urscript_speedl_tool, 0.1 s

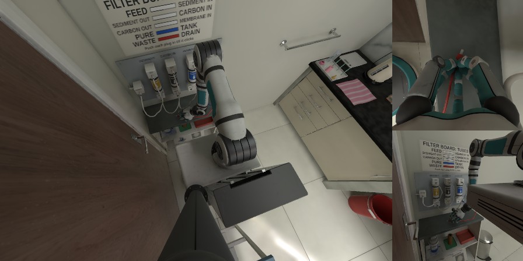R -121 960 501, -65 74 16, 48 23 85, 8, tips 0 -11 145, 11 -4 145, 6 9 146, -6 12 146, -12 -5 146. Base. Camera 1013, 0 93 36, 100 0 0

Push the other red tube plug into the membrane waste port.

speedl(in_tool([-0.113, 0.024, -0.101, -0.10, 0.07, 0.26]), a=5)
rq_move(255)
set_thumb([0.000, 0.000, 0.000])
set_index([0.000, 0.000, 0.000])
set_middle([0.000, 0.000, 0.000])
set_ring([0.000, 0.000, 0.000])
set_little([0.000, 0.000, 0.000])
set_base([0.000, 0.000, 0.00])
